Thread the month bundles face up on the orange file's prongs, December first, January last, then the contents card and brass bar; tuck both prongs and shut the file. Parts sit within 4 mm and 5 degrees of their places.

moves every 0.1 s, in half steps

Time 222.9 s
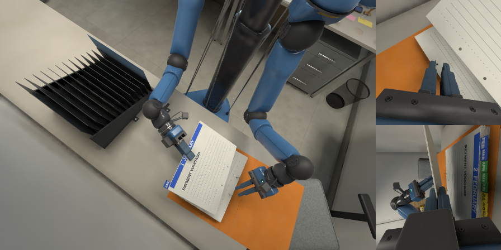C567 R521658279564526428469595506006e505661396 L568669250448580470467513593013e597668333

R523520493502516475500 L540518497497484486500
R523522493501512477500 L536516498499486486500
R522524491498506482500 L530512497499488488500
R522522489496502491500 L524508497498492492500
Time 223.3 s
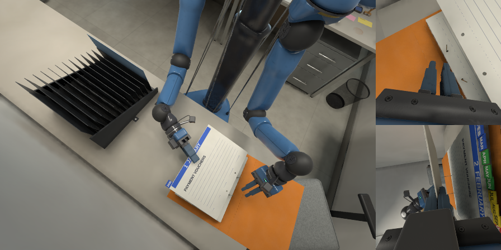C567 R526663277561515422486599508006e509664400 L576672250459584464459518589013e597669336

R515512493 L512504497499496496500
R504504499500500498500 L504502499500498498500
L500500502
hold
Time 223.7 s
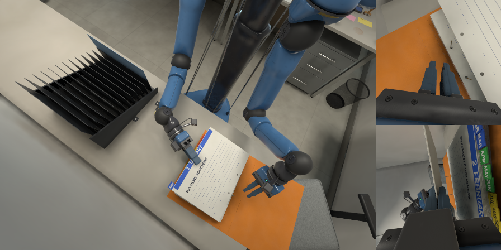C567 R528665276561513422488599508006e509664400 L578673249462584462457520588013e597670337

R500498500
hold
L500500500
R500498502498500498500
hold
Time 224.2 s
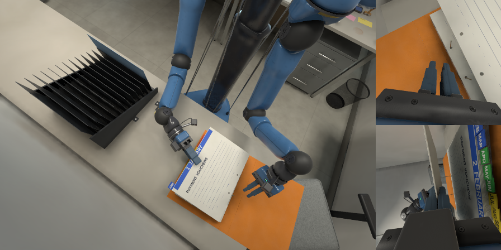C567 R528665276561513422488599507006e509664400 L578673249462584462457520588013e597670337

hold
hold
R512498491500498498500 L500500500
R523498484500494498500
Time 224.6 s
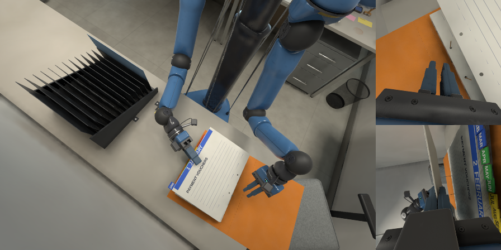C567 R529665275561512422488599507006e509664399 L578673249462584462457520588013e597670337

R521498485
R514502491
R508508498
R502512502
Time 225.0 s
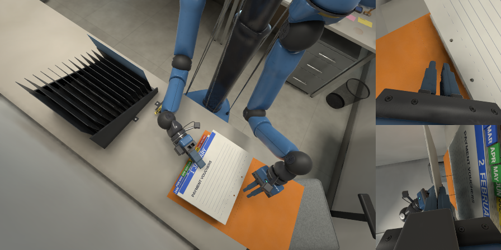C567 R532666273563512423488599506006e510662396 L578673249462584462457520588013e597670337

R498522502
R498532500
R500544500
R500546500502500500500
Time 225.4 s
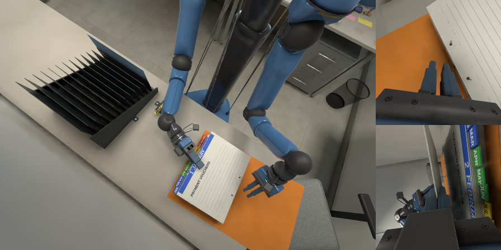C567 R532673273563512423489599506006e510662396 L578673249462584462457520588013e597670337

R500530502
hold
R500498500
hold
R500498500500500500516
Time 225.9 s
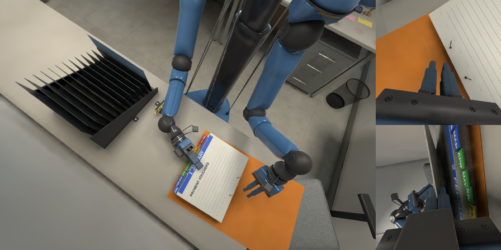C567 R532677273563513423488599507006e510662396 L578673249462584462457520588013e597670337

hold
hold
hold
hold
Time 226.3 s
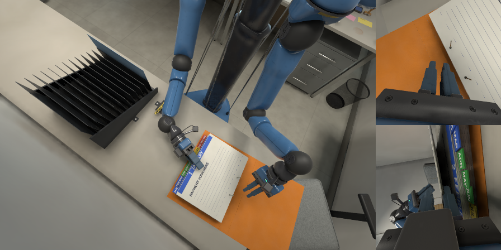C567 R532676273563513423488599507022e510662396 L578673249462584462457520588013e597670337

hold
R500500502500500502500
R500502502507500515500
R498502502515500527500
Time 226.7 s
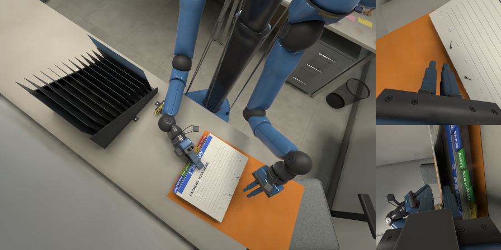C567 R532677273562521424481598511022e510662396 L578673249462584462457520588013e597670337

R489502507517500531500
R476502514515500527500 L497498503
R445502529508500517500 L484494512501504504500
R420500543504500507500 L468490522502508508500
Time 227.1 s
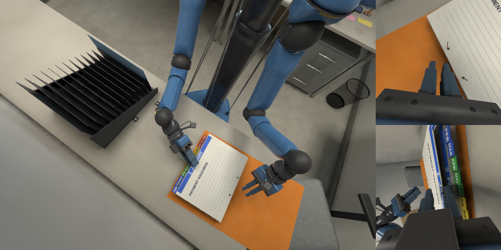C567 R524678278557537427465592520022e509663398 L576672251459584464458518589013e597670337

R422498543499496506500 L452488534503510512500
R441494530496490509500 L444486544504512516500
R459492518493484514500 L438486551506516519500
R473490508492482518500 L435486558507518521500
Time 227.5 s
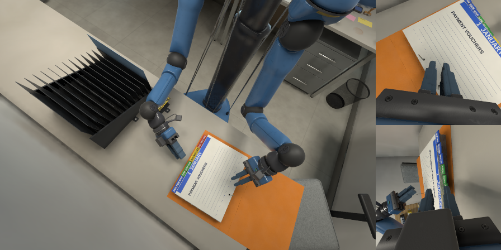C567 R511676284559540430456589513022e504663400 L563669261446579471466511593013e596671341

R484490500493480522500 L431484565507518521500
R488486494493478524500 L428484572507520521500
R491482488493474524500 L425482577509522522500
R494480483491472525500 L426482581509522522500
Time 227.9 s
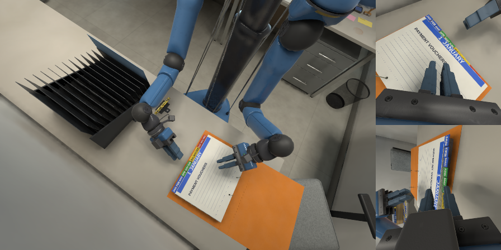C567 R509673282563548439439580499022e500659393 L547666278431571485480500598013e594673348

R495476477491472525500 L428482580509522522500
R494470473494472526500 L427480582510522524500
R489462468496472526500 L427480584512522524500
R484456467495472524500 L429480584511524522500
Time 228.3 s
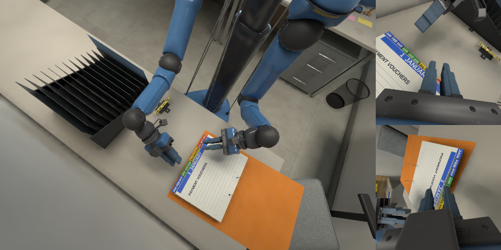C567 R507666276565557451428566481022e496648380 L532662296419559503497490599013e594674357

R476450467495472524500 L429478584509524522500
R468444468495472524500 L429478584510524524500
R455438475493472524500 L431478584510522524500
R445434482493470524500 L432478581510522524500
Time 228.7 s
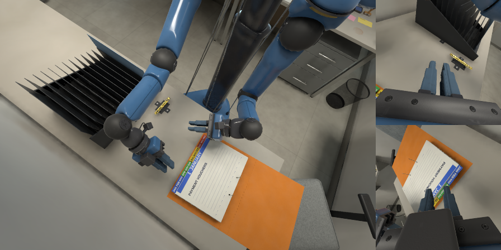C567 R498654270564567462423551462022e490630367 L517657315412543521516484597013e595674364

R438430490491470523500 L432478581509522522500
R432426497489472523500 L434478579511522522500
R427430504489474523500 L435478576509522522500
R428430510487474524500 L437480574509520522500
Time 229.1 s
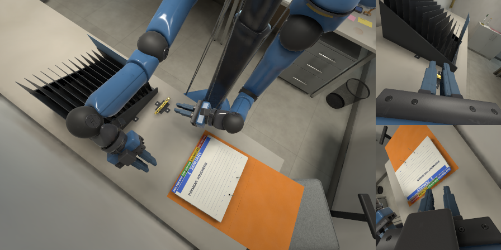C567 R483638270559575470426534442022e483607360 L503653332412527539535481592013e597674366

R430432518487474524500 L438480572509518521500
R433436521487474524500 L439482567509518521500
R436442523487476524500 L442484562506516519500
R442448524486478522500 L444486558506514515500
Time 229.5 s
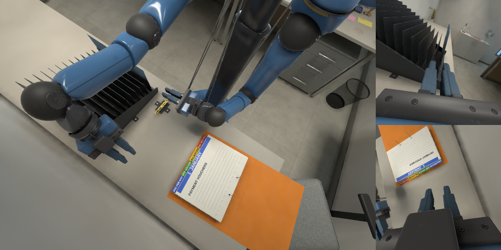C567 R469624275550582473435515426022e477593360 L490649347415512551549482585013e596674365

R448454522488478519500 L447488553505512513500
R455460520489480517500 L449494547505510511500
R465470518493484514500 L453498537
R474478514494488512500 L459500528
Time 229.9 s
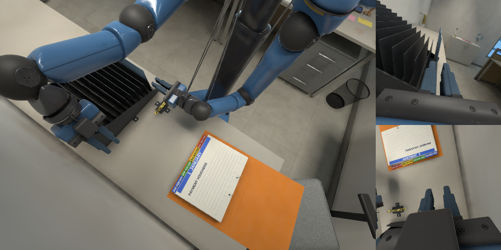C567 R460616279544586473444502417022e473588361 L480648357418505557555482582013e592674363

R487488507 L476500514
hold
L500500500
hold
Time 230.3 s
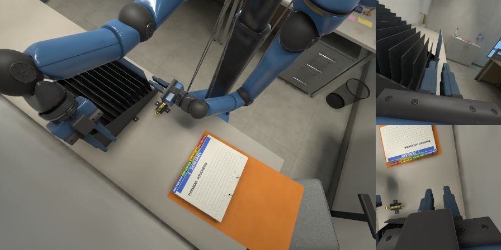C567 R459616280543586473446501416022e472588362 L478648358418505556555482582013e591674362

L500500500
hold
L491500506
L473502516
L455502529
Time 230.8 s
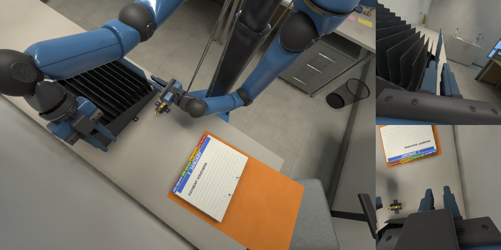C567 R459616280543586473446501416022e472588362 L475648360418505556555482582013e589674362

L445502537
L445502537
L454502531
R500498500 L470502521
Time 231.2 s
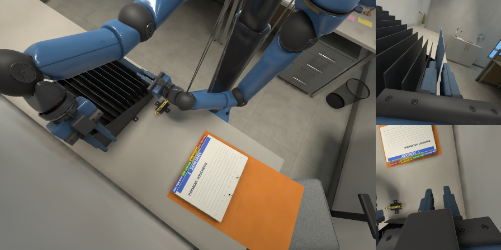C567 R459616280543586473445501416022e472588362 L463649368418505557555482582013e582673360

L488500509
hold
hold
L502500500498500500487
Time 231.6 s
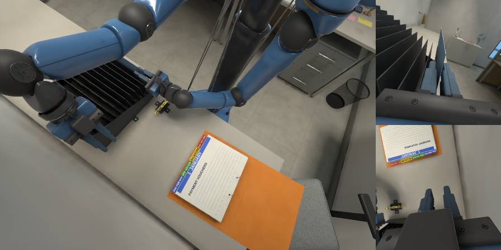C567 R459616280543586473446501416022e472587362 L462649369418505556555482582013e581673360

hold
L500500500500500500500
hold
hold
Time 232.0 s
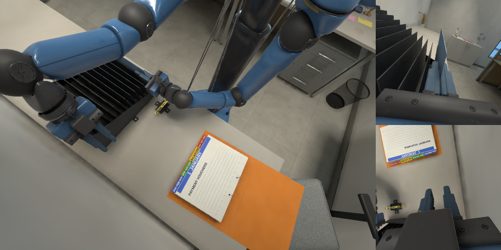C567 R459616280543586473445501416022e472587362 L462649369418505557555483582005e581673360

hold
L500490498
L499472496
L497454497
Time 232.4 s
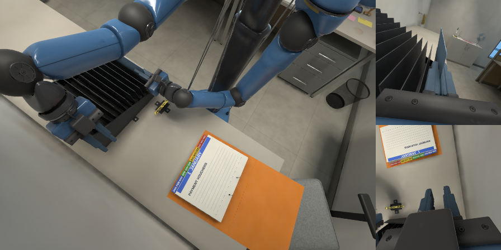C567 R459616280543586473445501416022e472587362 L462645368418505557555483582005e580673360

L497444497
L498448498
L500462498
L500478500
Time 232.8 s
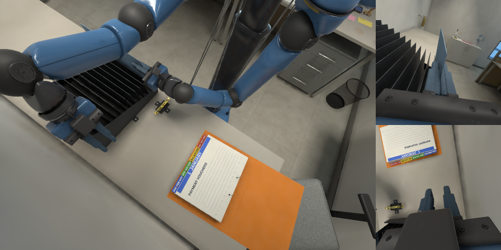C567 R459616280543586473445501416022e472587362 L461635368418505556555483582005e575672358

L500490500
hold
hold
hold
L525500484
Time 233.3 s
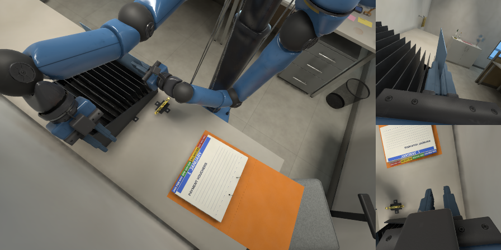C567 R459616280543586473445501416022e472587362 L462635367418505556555483582005e575671358

L552500468
L574498454
L586498445
L591498442
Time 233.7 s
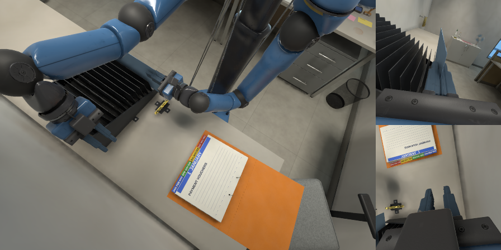C567 R459616280543586473446501416022e472587362 L478635356417505556555483582005e584673358

L591500442
L591500442
L591500442
L591498442
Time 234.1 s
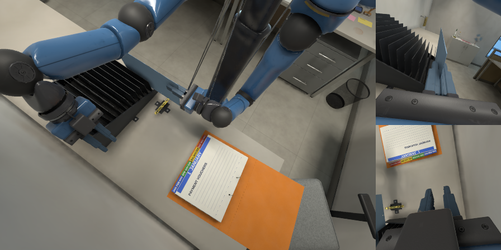C567 R459616280543586473445501416022e472587362 L498635343417505556555483582005e591674360

L591498442
L591500442
L591500442
L591500440
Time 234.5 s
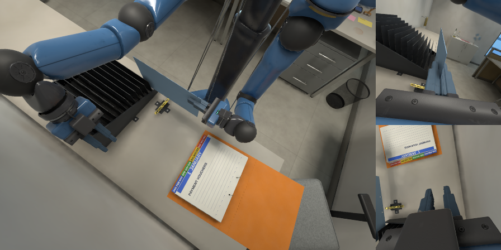C567 R459616280543586473445501416022e472587362 L518635330417505556555483582005e593674360

L585500440
L560502431
L527504420496500499500
L496506411493500497500
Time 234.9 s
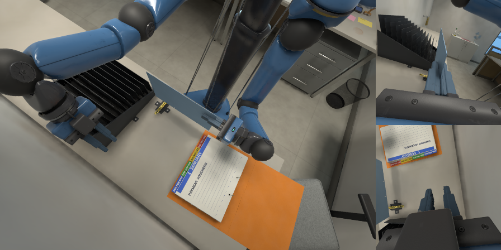C567 R459615280543586473445501416022e472587362 L528636314418507556555484582005e592673350

L474506405491500498500
L458508407491500496500
L446508408491498496500
L438506410489498498500
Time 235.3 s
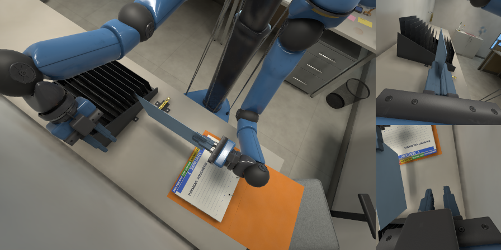C567 R459616279543586473445501416022e472587362 L518637293418512556555489583005e587667331

R502500502 L434504410489498498500
R506502499 L431502413489498496500
R512506497502498500500 L427500416489498498500
R518510496 L426498418492498500500
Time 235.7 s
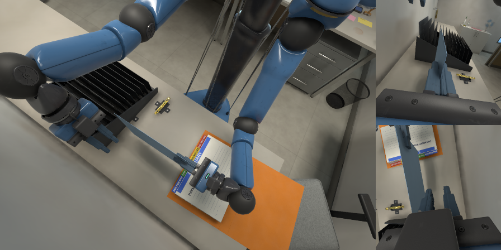C567 R460617279543587474446502416022e473588361 L503638275418517555555494583005e578657315

R519514496 L429494424494496499500
R519518496 L438486436494496501500
R516518496502498500500 L450484452
R510512498 L471488474
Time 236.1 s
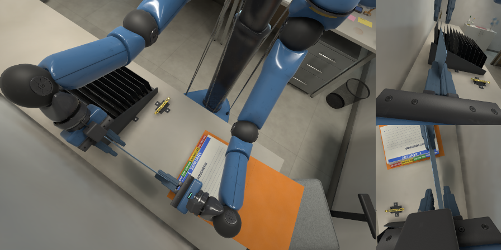C567 R464621278543587475447503415022e475591360 L490636262418518553554497584005e570644303

hold
L500498498498500502500
L500498500
L500498500500500500500
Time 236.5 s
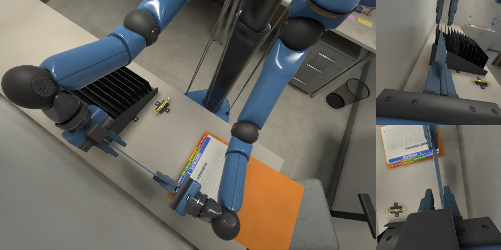C567 R464621278543587475447502415022e475591360 L490635262417518553554498584005e569643302

hold
R502502500
R511512495500502502500
R521524491501502504500 L500498502
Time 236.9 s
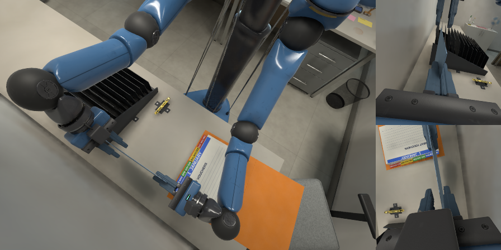C567 R466623277542587475446502416022e476592360 L490635262417519553554498584005e569643302

R527542485
R529554485
R524548488
R515532493
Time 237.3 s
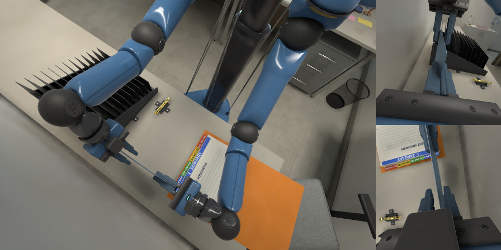C567 R471633274542588476446502416022e480598359 L490635262417519553554498584005e569643302

R505514497
R502502500
hold
R500500502500500500478
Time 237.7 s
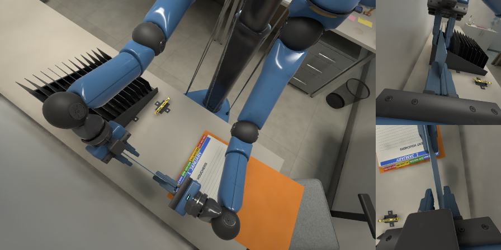C567 R471634273542588475446502416022e480599359 L490635262417519553554498584005e569643302

hold
R500500500
hold
hold
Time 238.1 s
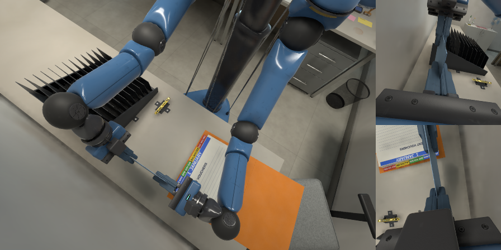C567 R471634273542588475446502416005e480599359 L490635262417519553554498584005e569643302

hold
L500500500500500500516
hold
hold
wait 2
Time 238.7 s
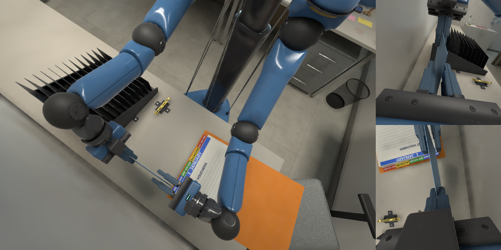C567 R471634273542588475446502416004e480599359 L490635262417518553554498584021e569643302

hold
L504498499
R500496502 L518494490
R500494502 L536490479
